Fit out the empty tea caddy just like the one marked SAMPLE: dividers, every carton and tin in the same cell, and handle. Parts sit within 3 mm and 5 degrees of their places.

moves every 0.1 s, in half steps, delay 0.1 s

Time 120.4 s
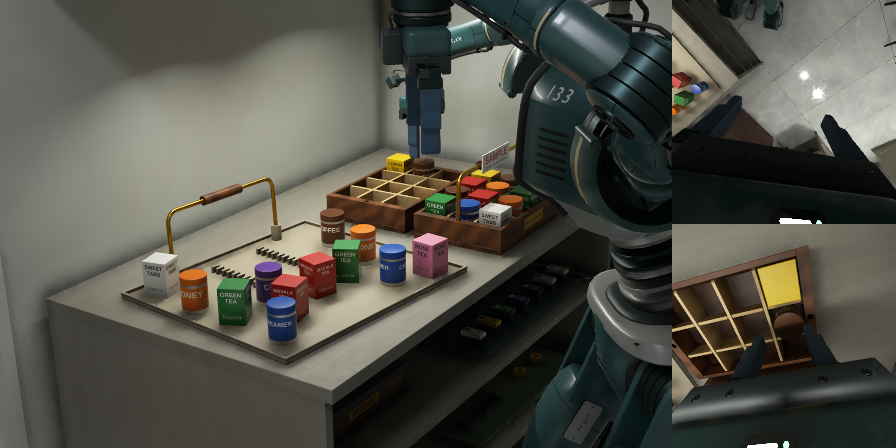C521 R538675816500600499555500584054e588596765 L525592557499600500509500400110e575567509

R459488399498496499500
R456496396e513492497
R456500396500496500500
R454500395
R457502395499496502500
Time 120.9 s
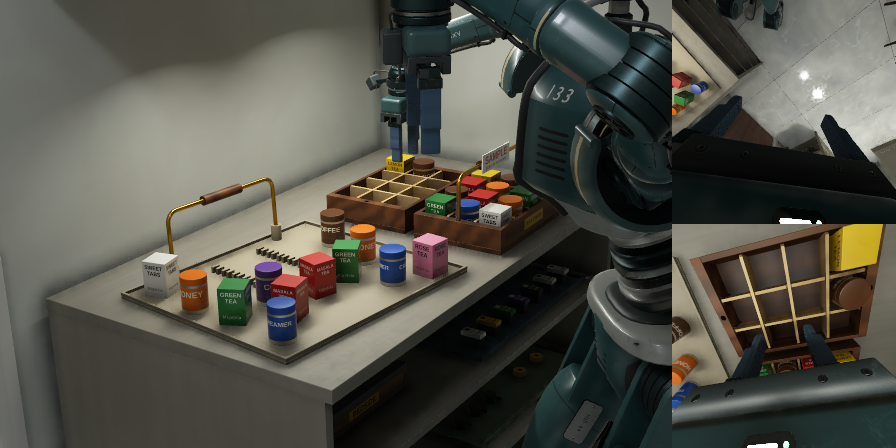C521 R527670789501600500552500585054e593591763 L525591557499600500509500400110e575567509

R457502395
R456500396498496499500
R456500396
R456502396
R459502396499496502500
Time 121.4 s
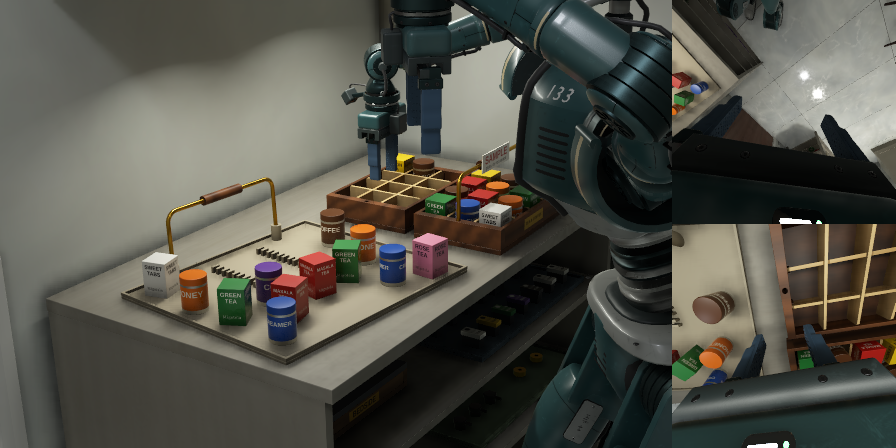C521 R516670761501600500549500587054e588594764 L525592557499600500509500400110e575567509

R459500396
R457500395500496500500
R456502396
R456502396498496499500
R457500395
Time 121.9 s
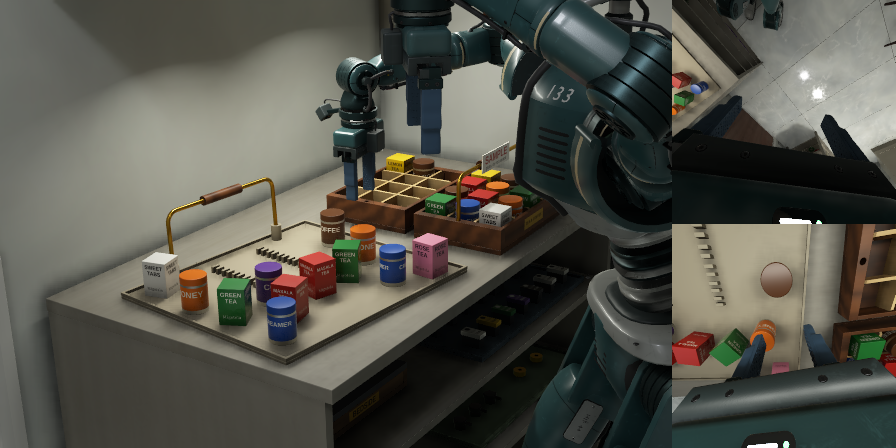C521 R505670734501600500547499588054e573607764 L525592557499600500509500400110e575567509

R457500395499496502500e415556469
R457500395
R457500395500496500500
R459502396
R457502395500496500500
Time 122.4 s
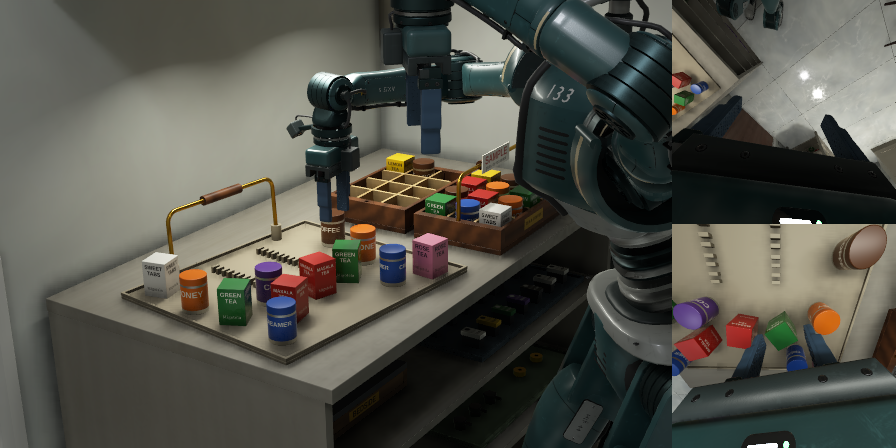C521 R494670706501600500544500590054e550622755 L525591557499600500509500400110e575567509

R457500398
R459500396500496500500
R459502396
R457508398499496502500
R464516411
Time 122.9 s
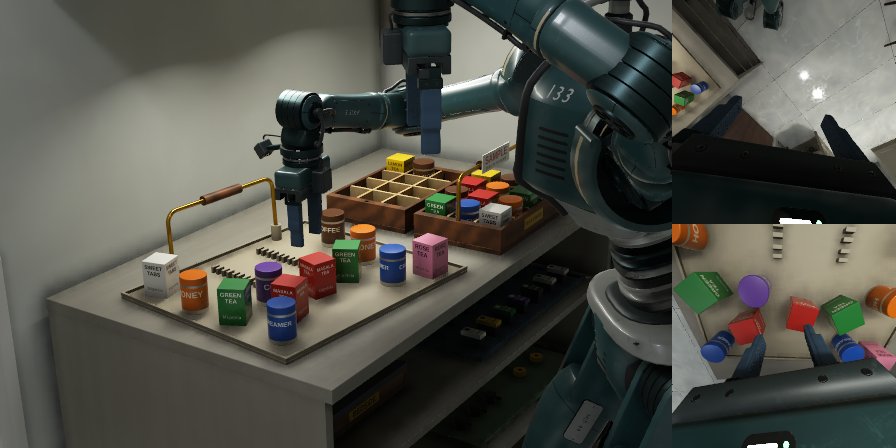C521 R483670678501600500541499591054e529631735 L525592557499600500509500400110e575567509

R476528441
R487530471
R495518491
hold
hold
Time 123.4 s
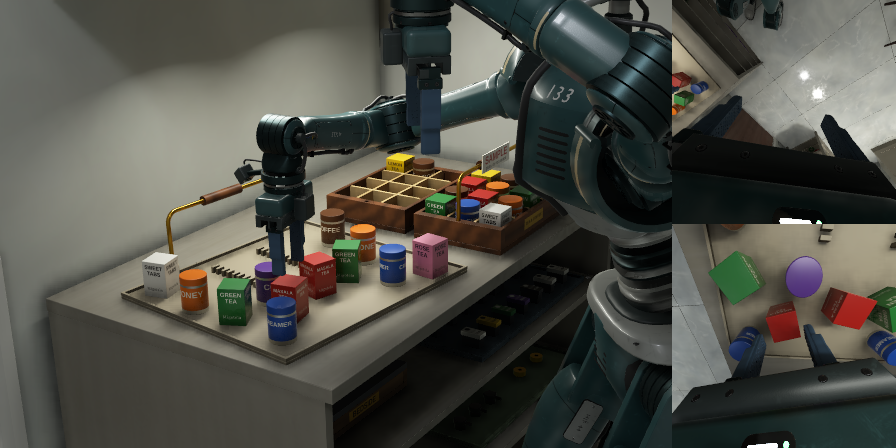C521 R477675664501600500540500592054e522634723 L525592557499600500509500400110e575567509

R502514501500498500508
R502526501
R502534501500498500500
R502536501500498500500
R502536501
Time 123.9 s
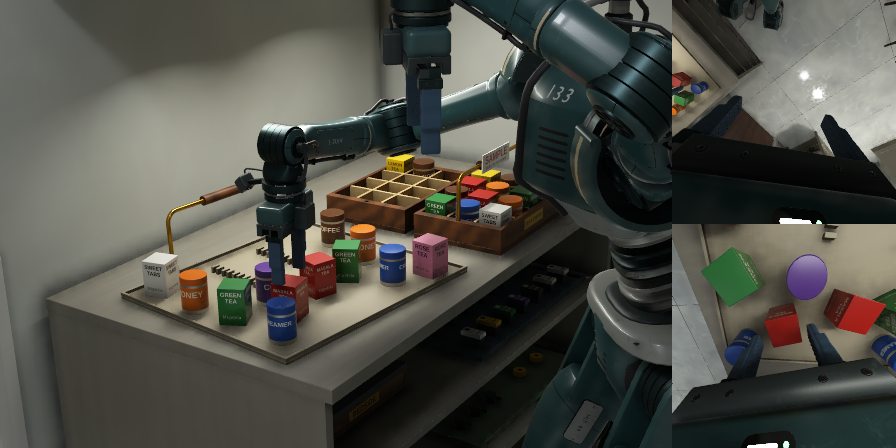C521 R477680664501600500539500592062e523635723 L525592557499600500509500400110e575567509

R500530500
R500518497
hold
hold
hold
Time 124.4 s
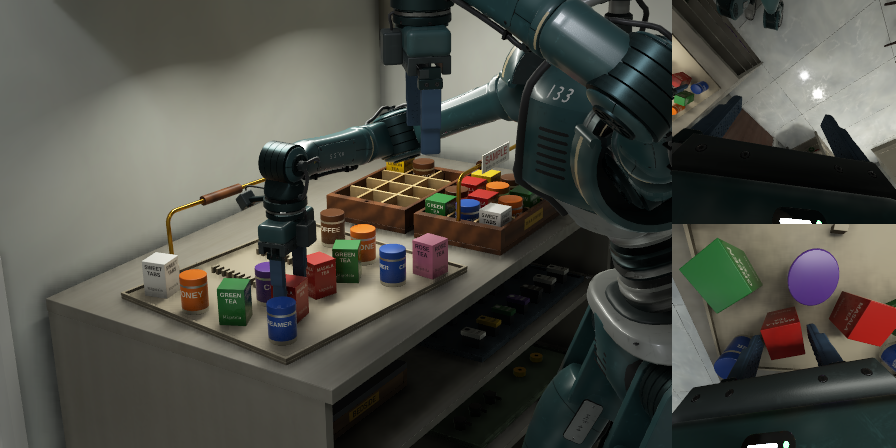C521 R478686664501600500539500592062e524638723 L525592557499600500509500400110e575567509

R502500501500500500460
R502500501500500500460
R500500500500500500460
R500498500500500500460
R500500500500500500490
R499500502500500500490
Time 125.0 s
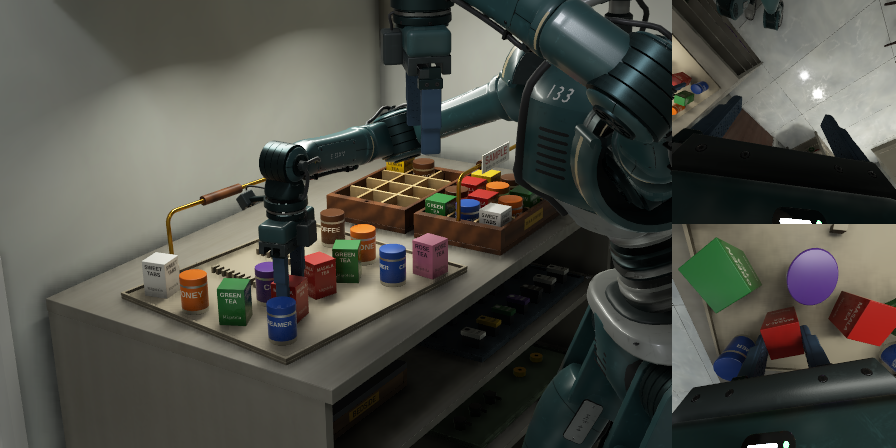C521 R478686664501600500539500592043e524638723 L525592557499600500509500400110e575567509

R499494502500500500490
R500482500500500500490
R501468498
R500454497
R498442499
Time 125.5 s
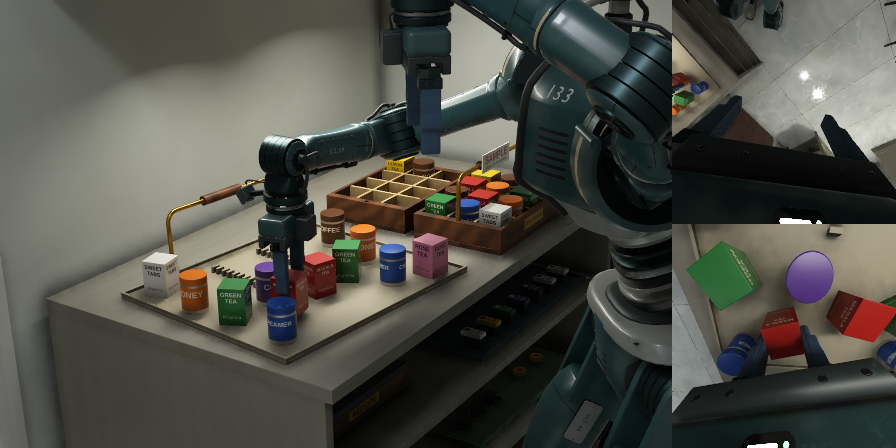C521 R478684664501600500539500592043e523636724 L525592557499600500509500400110e575567509

R500434500e486466501
R504434517e493454521
R512440546e507442545
R522454575500504500500e529448568
R528472595e550462580
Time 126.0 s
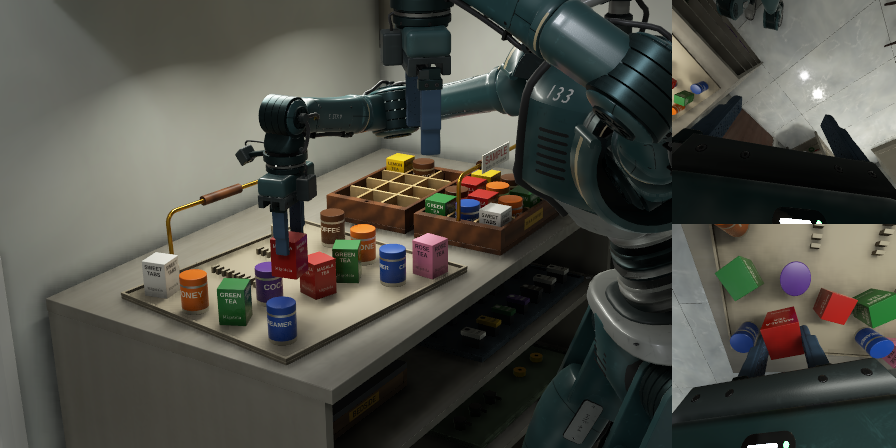C521 R479667668501600500539500592043e522626728 L525592557499600500509500400110e575567509

R532488606498504499500e563482578
R530496608500504497500e570486573
R529500609501504498500
R529500609
R530500608500504500500
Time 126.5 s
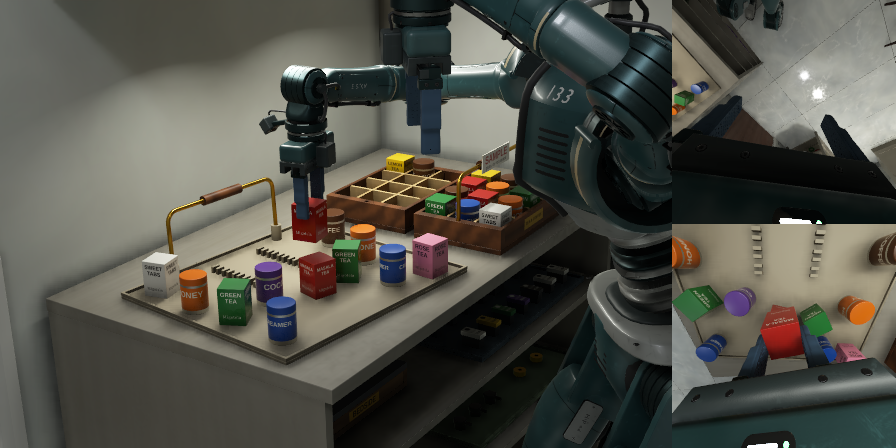C521 R486663695501600500542500591043e539619748 L525592557499600500509500400110e575567509

R532500609
R531500611500504500500
R530498608501504498500
R530498608503504500500
R530500608500504500500
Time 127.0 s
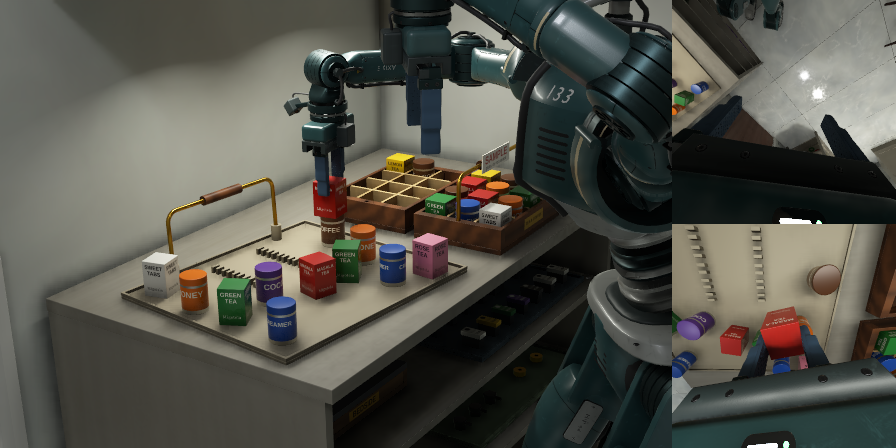C521 R494663724501600499545500589043e560613761 L525591557499600500509500400110e575567509

R529500609500504500500
R530498608500504500500
R530498608503504500500
R530500608503504500500
R532500609500504500500
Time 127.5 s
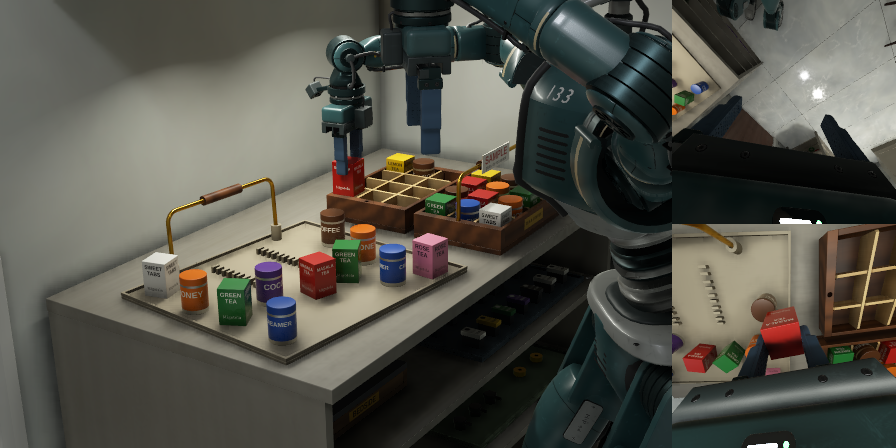C521 R501663753501600499548500588043e576605765 L525592557499600500509500400110e575567509

R532500609500504500500
R529498609502504501500
R530500608
R530500608500504500500
R530498608
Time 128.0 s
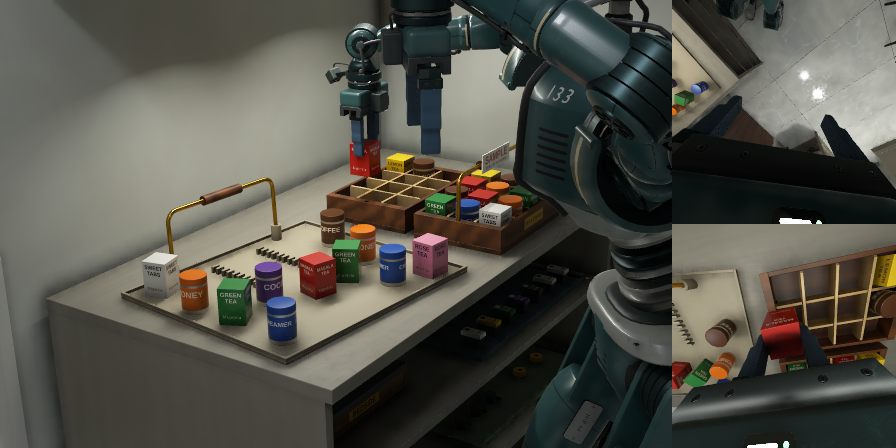C521 R509663782501600499551500586043e582601765 L525592557499600500509500400110e575567509

R529500607501504498500
R530504605503504500500
R526510588
R517520561501502498500
R507520532501502498500
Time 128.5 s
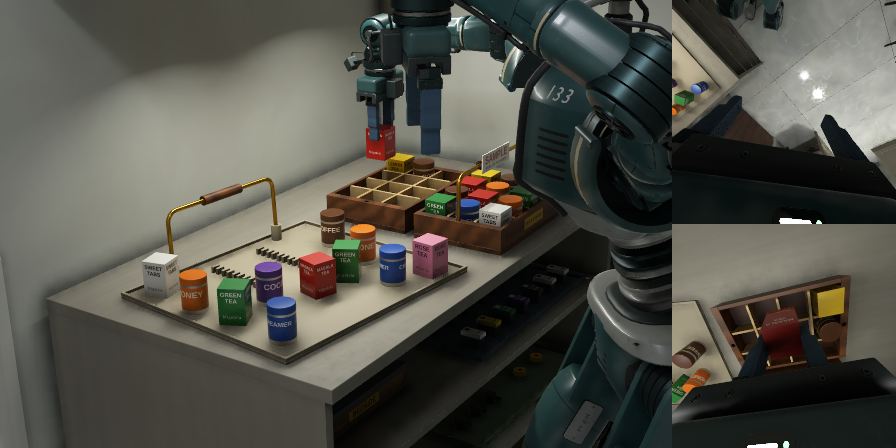C521 R517664810501600499554500584043e577604765 L525592557499600500509500400110e575567509

R501510511
R500502503
hold
hold
hold
R501510496499500502500
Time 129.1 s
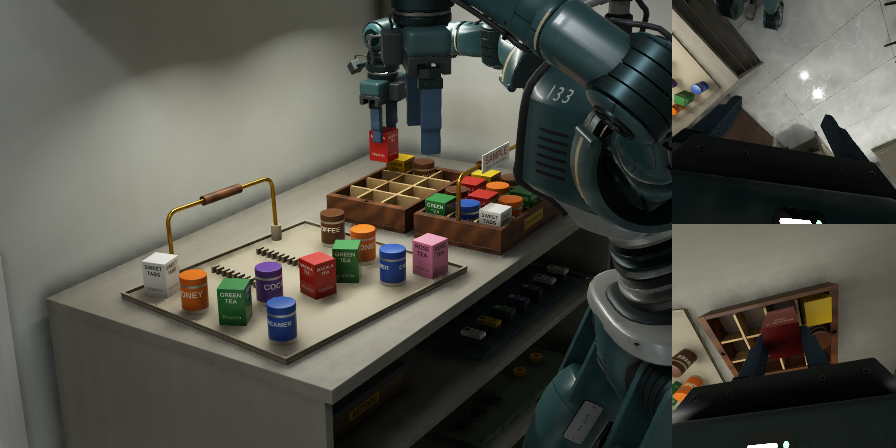C521 R518666814501600500555500584043e573606764 L525592557499600500509500400110e575567509

R502520494
R503530497
R501540498
R500548500
R500554500
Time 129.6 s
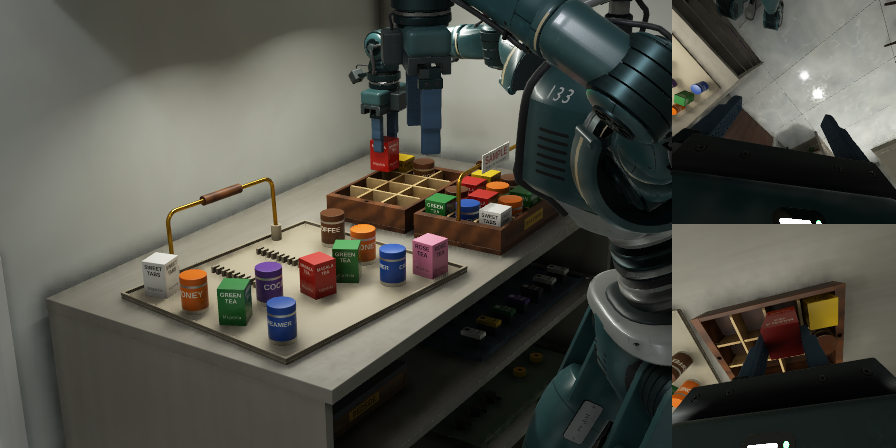C521 R518672813501600499555500584043e574607764 L525592557499600500509500400110e575567509

R498548499
R500540500
R500528500
R500520500
R500510500
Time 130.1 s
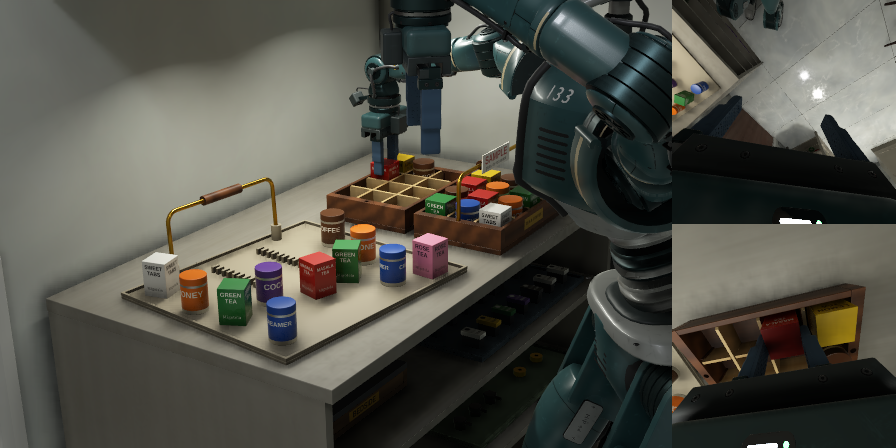C521 R518684813501600499555501584043e571610764 L525592557499600500509500400110e575567509

hold
hold
R500502500499500502510
hold
hold
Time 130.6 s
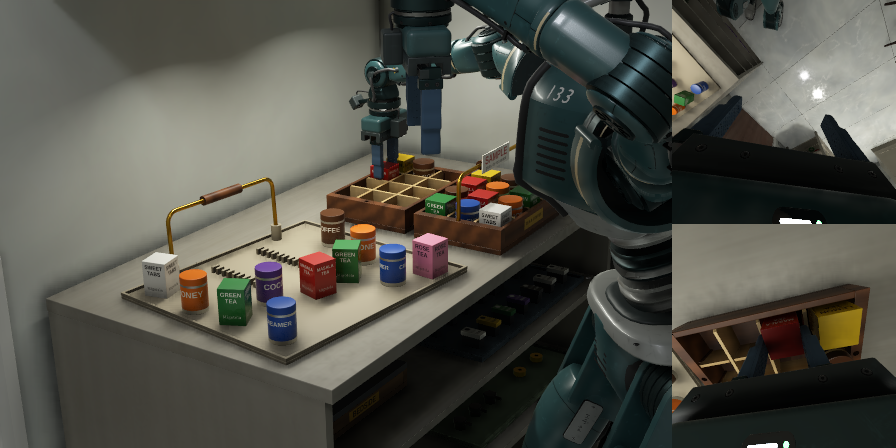C521 R518685813501600499555501584048e571611764 L525592557499600500509500400110e575567509

hold
R499496502
R499486502
R500476500
R503460500
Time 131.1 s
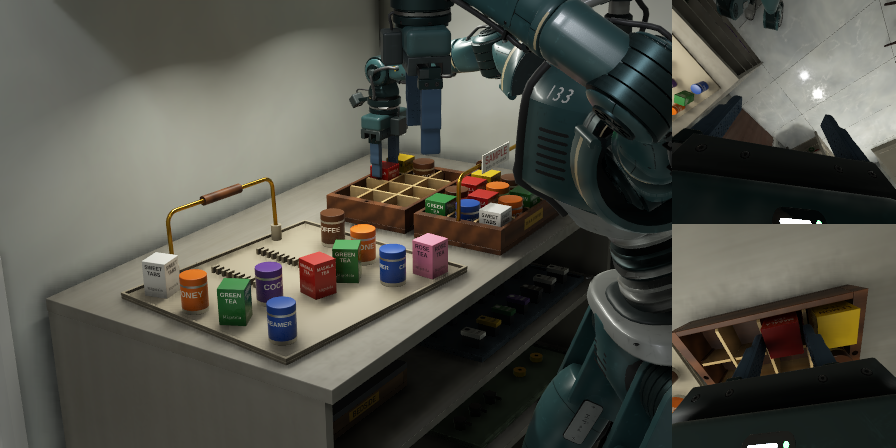C521 R518684813500600498555501584053e571610764 L525592557499600500509500400110e575567509

R501448496
R498446467500498500500
R500450438
R501464410500496500500e566458502
R501482395500494500500e558464499
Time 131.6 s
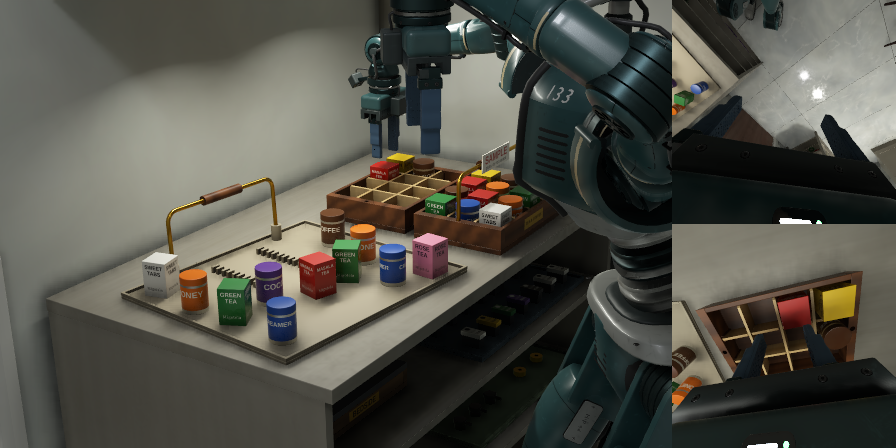C521 R518671805500600499554500584053e579603765 L525592557499600500509500400110e575567509

R499496388e544470497
R500500386498496499500e532474495
R500502386498496499500e527482496
R500502386498494499500e518488497
R501500389497494500500e510492498
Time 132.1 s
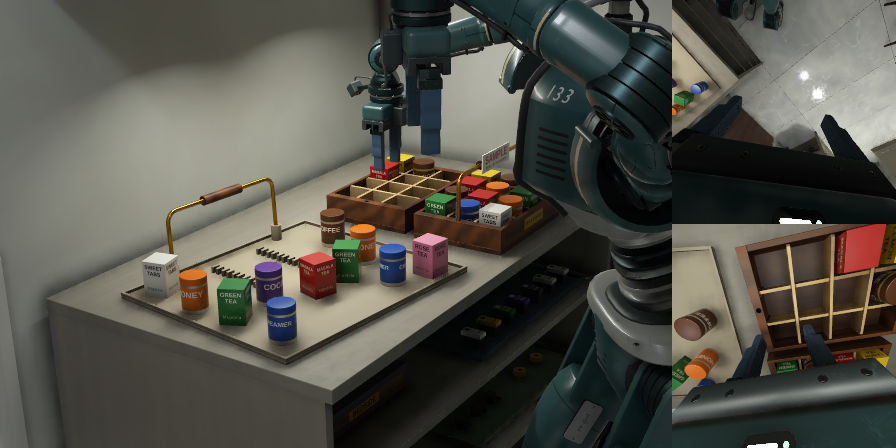C521 R519669778501600500550500586053e590595764 L525592557500600500509500400110e575567509

R500502386e506498499
R499500388499496502500
R499502388500494500500
R500502386498494499500
R500502386498496499500
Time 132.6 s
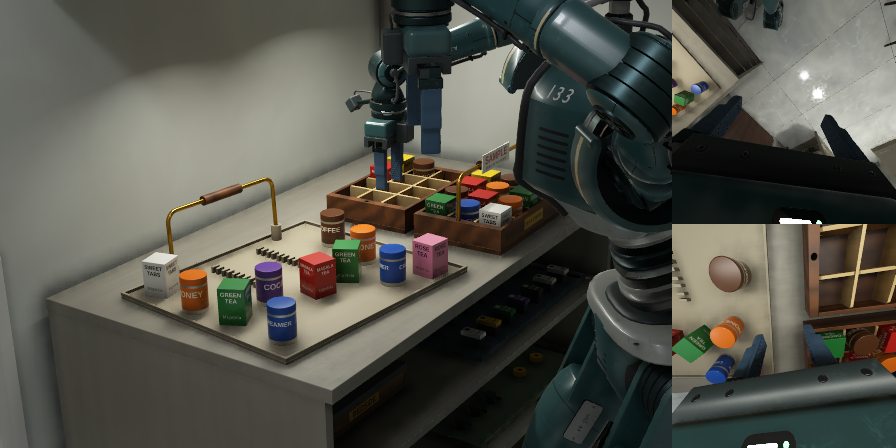C521 R519669746500600500546500589053e591595764 L525591557499600500509500400110e575567509

R501500389498496499500
R501500389498496499500
R501500389500496500500
R501502389500494500500
R501508389
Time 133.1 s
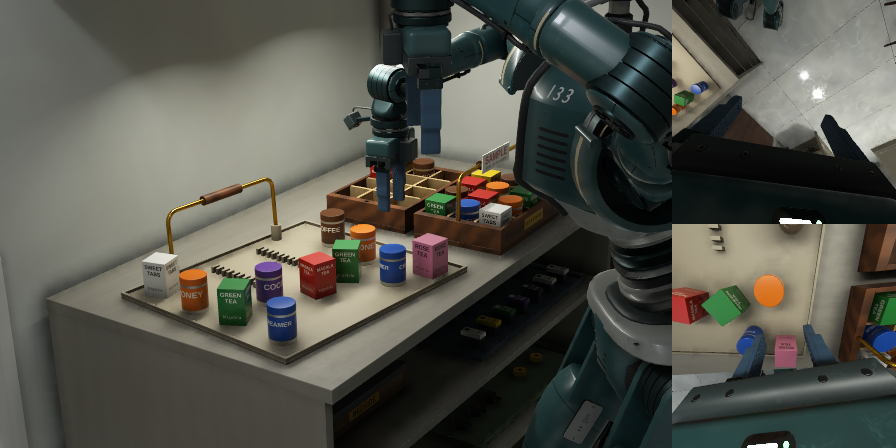C521 R520669716500600500542500591053e579603765 L525592557499600500509500400110e575567509

R500514399497496500500
R500526428
R500532462500498500500
R500522484
R499508494
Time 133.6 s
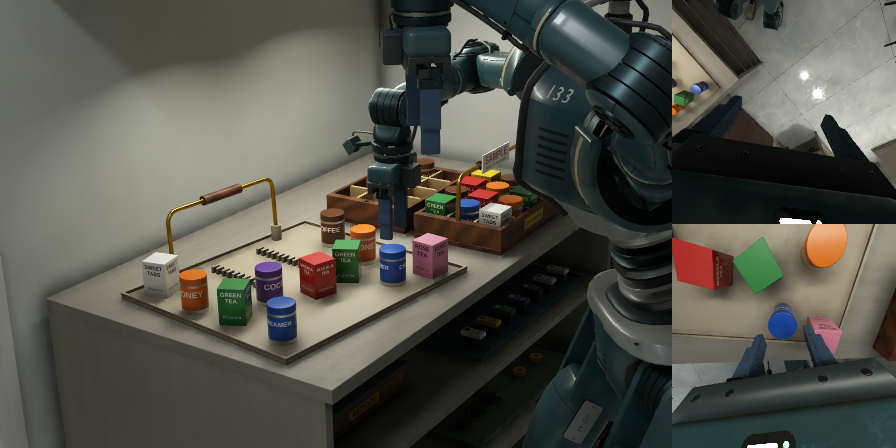C521 R520675697500600500539500592053e561617761 L525592557499600500509500400110e575567509

hold
hold
R499514502498500499510
R499526502
R499534502
R500536500
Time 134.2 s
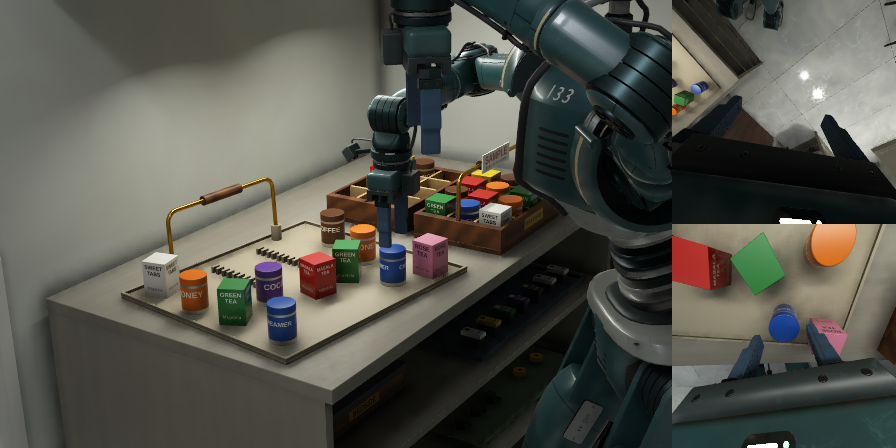C521 R520678697501600499540501592063e561618760 L525592557499600500509500400110e575567509

R500536500e497506497
R500532500e497500500
R499518502500500500500e498502499
R500506500e500502500
hold
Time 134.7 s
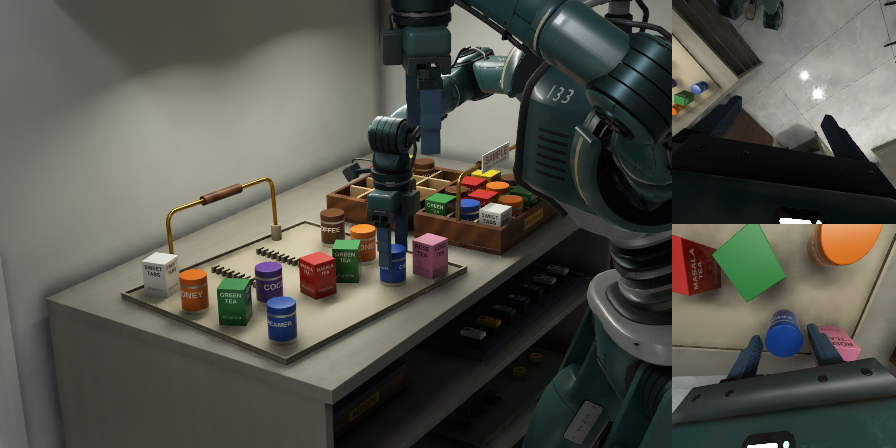C521 R520686697501600499540501592063e560620760 L525592557499600500509500400110e575567509

hold
R500500500500500500460
R500500500500500500460
R502500501500500500460
R502500501500500500460
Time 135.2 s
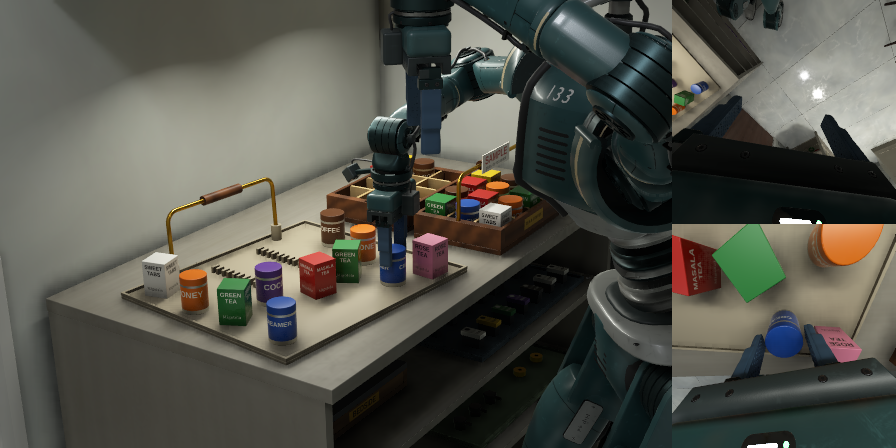C521 R520686697501600499540501592050e560620760 L525592557499600500509500400110e575567509

R500500500500500500490
R500500500500500500490
R500498500500500500490
R500488500
R500474500
R500460500
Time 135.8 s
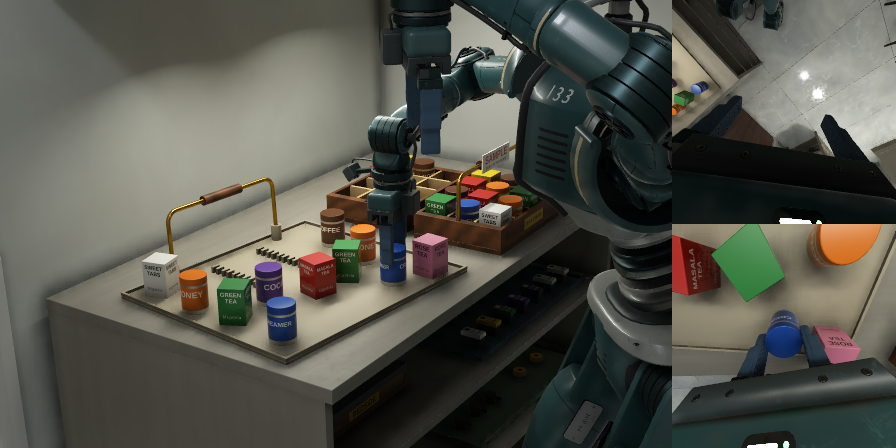C521 R520685697501600499539501592044e561619760 L525592557499600500509500400110e575567509

R498450499
R498438499
R502432504
R509436530500502500500
R519448559
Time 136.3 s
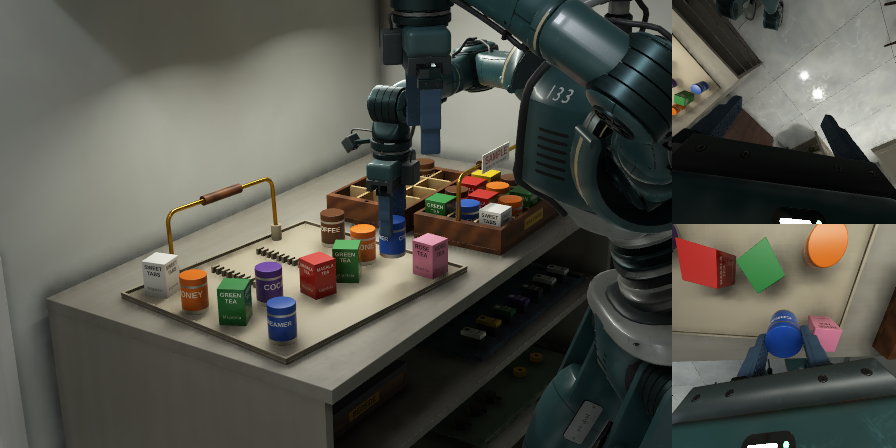C521 R520671697501600499540501592044e561615761 L525592557499600500509500400110e575567509

R525466586500504500500
R528482601501506498500
R529492607501506498500
R530498605500504500500
R532498606500504500500e592448485
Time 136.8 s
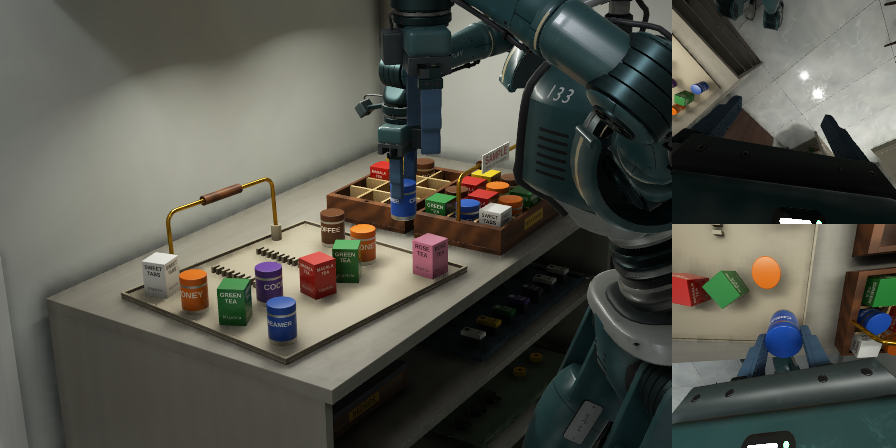C521 R526663719501600499543500590044e585598765 L525592557499600500509500400110e575567509

R532498609501504498500
R530498608502504501500
R532500606502504501500
R530500608503506500500
R530498608501506498500e533494488
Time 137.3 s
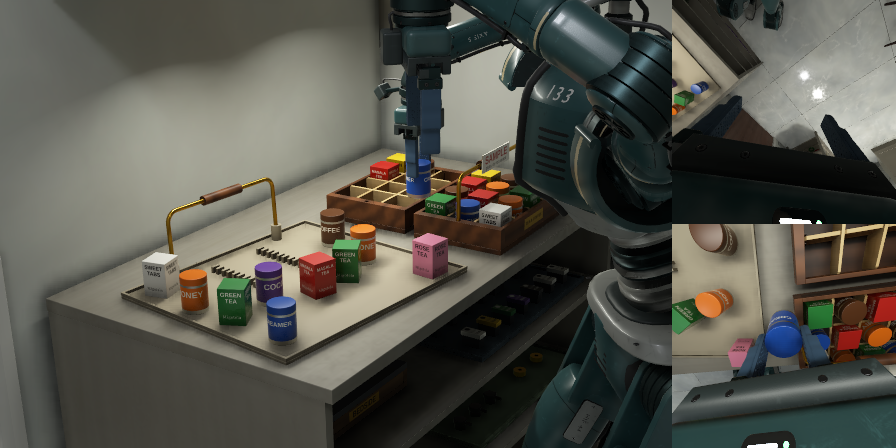C521 R534663748501600499547501589044e605587760 L525592557499600500509500400110e575567509

R530498605e526496490
R530500605500504500500e515500494
R532500606
R530498608503506500500
R530498608503506500500
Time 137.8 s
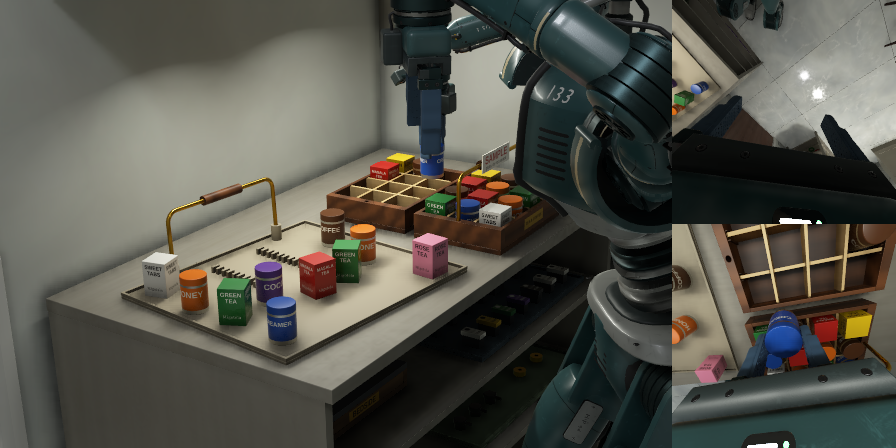C521 R542663776501600498550501587044e611586758 L525592557499600500509500400110e575567509

R530500605500504500500
R530502602500504500500e483522512
R528506598
R522514575503504500500
R513520547
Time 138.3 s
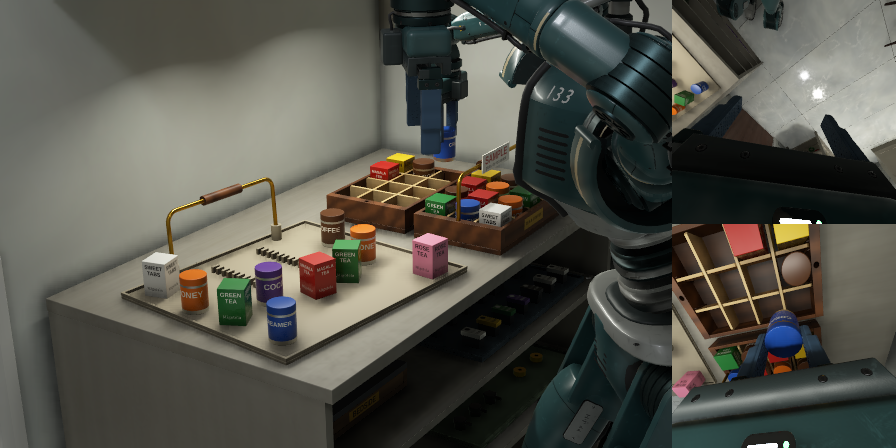C521 R549663804501600498554501584044e607590760 L525592557499600500509500400110e575567509

R505514519
R501506506
hold
hold
R498510499499500502500
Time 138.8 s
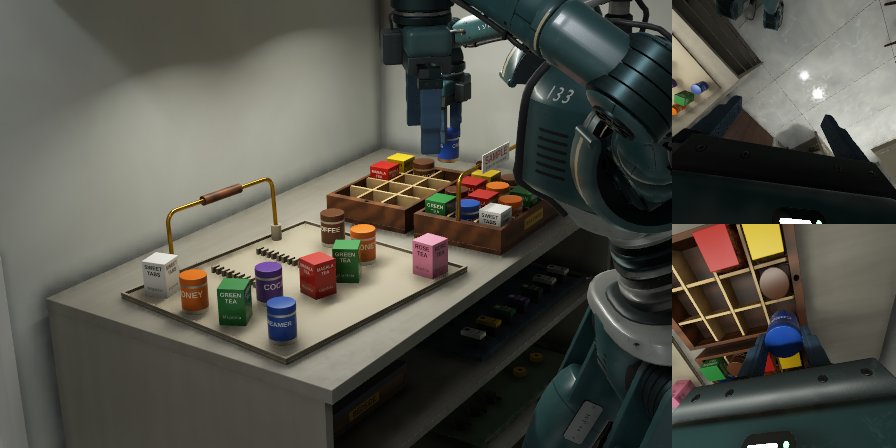C521 R551666810501600500555500584044e604591761 L525592557499600500509500400110e575567509

R498522499
R500532500497500500500
R500538500
R500548500
R500552500
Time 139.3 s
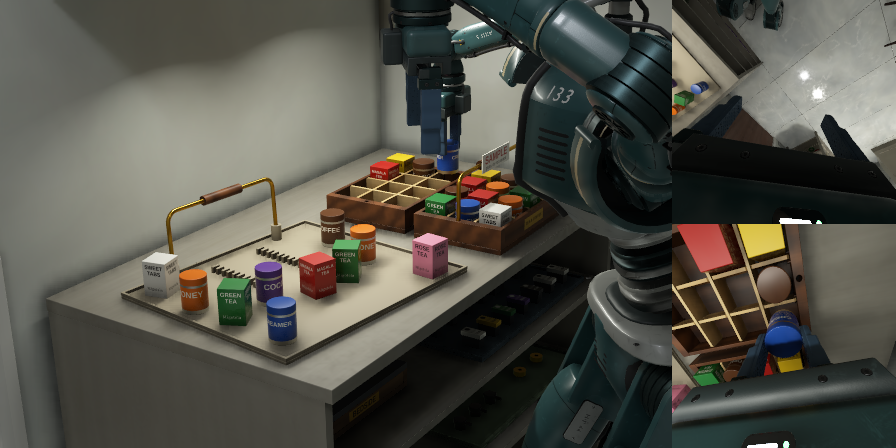C521 R551674810501600498555501584044e602593762 L525592557499600500509500400110e575567510

R500548500
R500540500
R500528500
R500518500
R500510500
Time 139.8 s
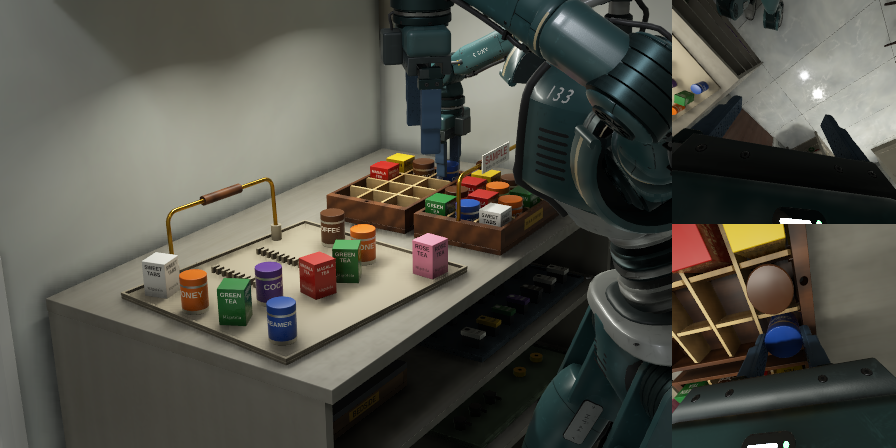C521 R551685810501600498555501584044e599596763 L525592557499600500509500400110e575567509

hold
hold
hold
R500500500
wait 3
R500502500500500500510
R500502500500500500509
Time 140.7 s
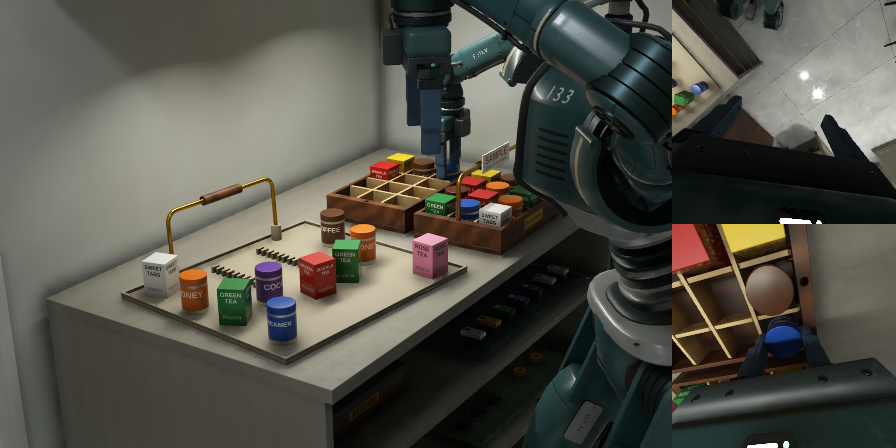C521 R551685810501600498555501584044e598596763 L525592557499600500509500400110e575567509

hold
hold
R500494500
R500484500
R501472498
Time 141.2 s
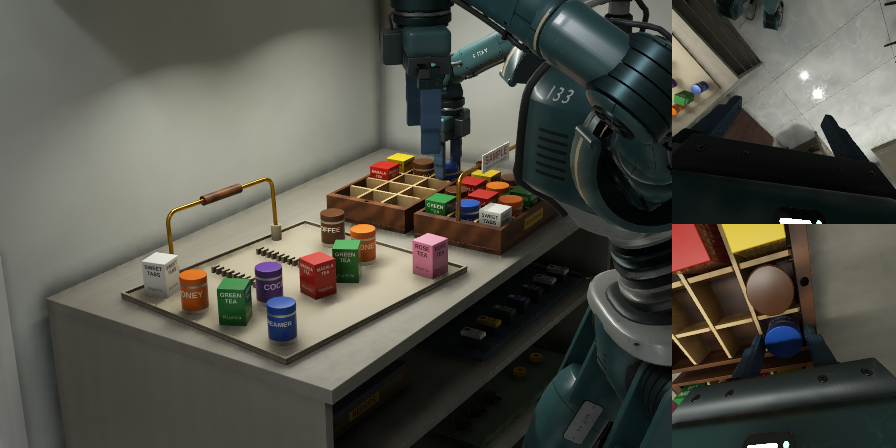C521 R551684810501600498555501584053e598596763 L525592557499600500509500400110e575567510

R501456498
R494446492
R473446473
R453456451500502500500
R440472435500504500500
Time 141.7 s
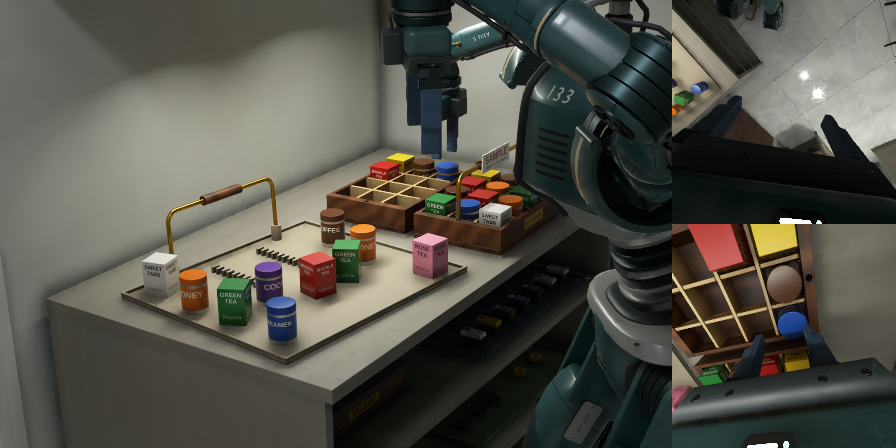C521 R547672806501600498555501584053e602592762 L525591557499600500509500400110e575567510

R432486426e490502502
R427496419500502500500
R425498421500504500500
R428500420
R428500420
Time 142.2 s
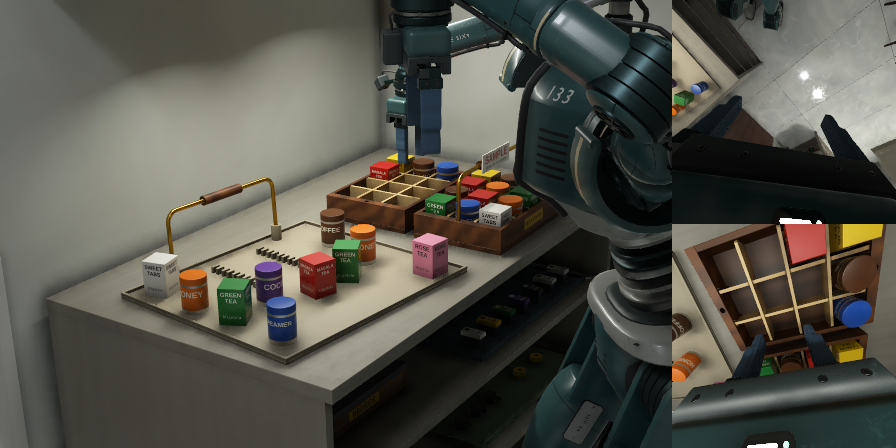C521 R529669786501600499558500582053e598592763 L525592557499600500509500400110e575567510

R428500420500502500500
R427500422500504500500
R427502422
R428502420499504502500
R428500420
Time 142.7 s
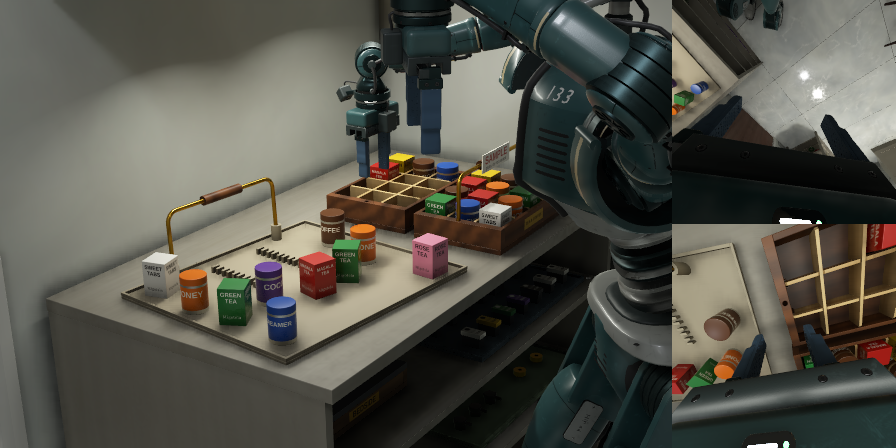C521 R511669765501600499560500580053e586598765 L525592557499600500509500400110e575567510

R430502422500502500500
R430510424500502500500
R441520436500504500500
R462530461
R482530480
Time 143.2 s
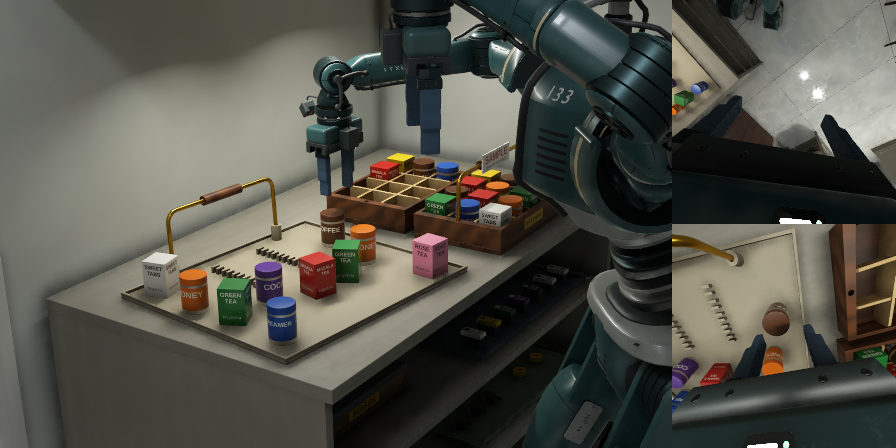C521 R494672746501600499562500578053e568610763 L525592557499600500509500400110e575567510

R495518493
hold
hold
R502514501500500500509
R502526501
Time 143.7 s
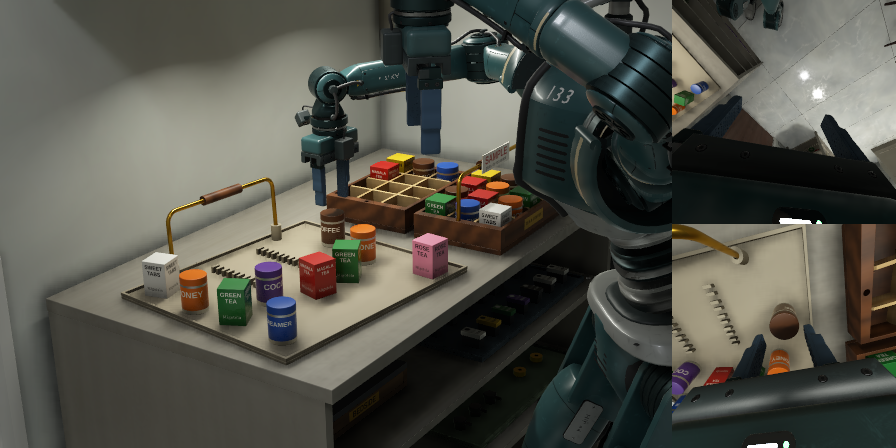C521 R492675744501600499562500578054e565613762 L525592557499600500509500400110e575567510

R500536500
R500538500
R500536500
R500532500
R500518500
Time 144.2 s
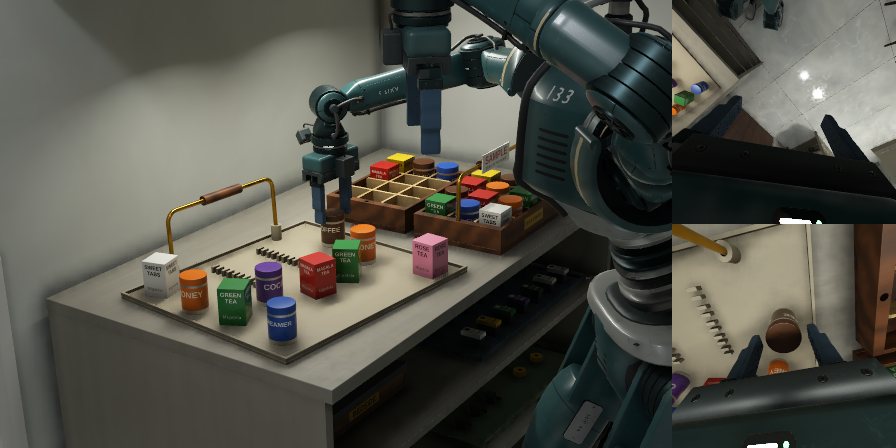C521 R493685744501600499562500578062e564615762 L525592557499600500509500400110e575567510

R500508500
hold
R500500500
R500498500500500500460
R500498500500500500460
R500500500500500500460
